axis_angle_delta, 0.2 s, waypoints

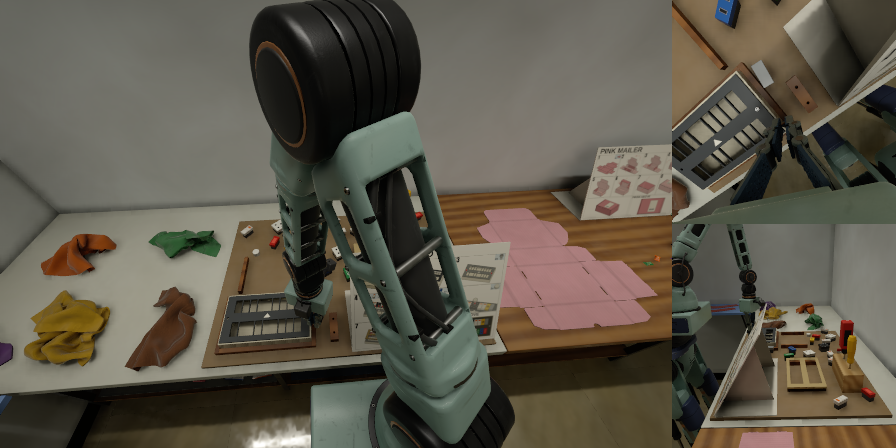R 286 166 103, 0 0 -100, -39 -92 0, 7. Base. Camera 0 129 780, 69 -5 -73, -8 -100 0

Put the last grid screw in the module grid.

position: 1.1 5.6 0.4; rotation: 1.00 0.01 0.07 0.2; gripper: 0.5
base: 0.0 0.0 0.0
